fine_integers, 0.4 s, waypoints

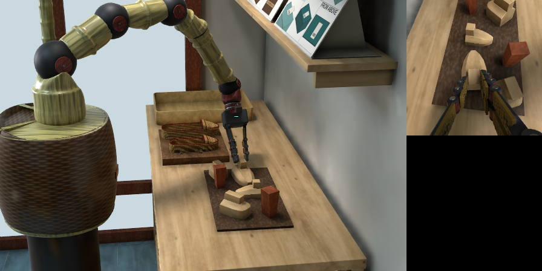R 635 256 86, 13 -54 -83, -97 -22 -1, 26. Camera 461 -1764 1006, 2 92 -38, 100 -2 0
63535,25581,8606,21136,-16871,6494,2555

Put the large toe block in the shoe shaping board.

61776,27807,14346,21560,-16605,6504,1338
